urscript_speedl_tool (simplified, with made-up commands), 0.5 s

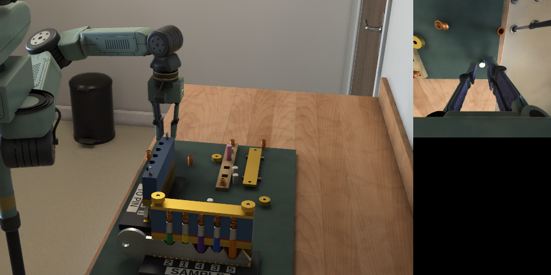R -94 680 1423, 0 100 0, -99 0 14, 23. Base. Camera 744, 1 44 90, 100 -2 0

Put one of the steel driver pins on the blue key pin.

speedl(in_tool([-0.004, -0.001, 0.033, 0.00, 0.00, 0.00]), a=5)
rq_move(207)
set_base([0.000, 0.000, 0.000])
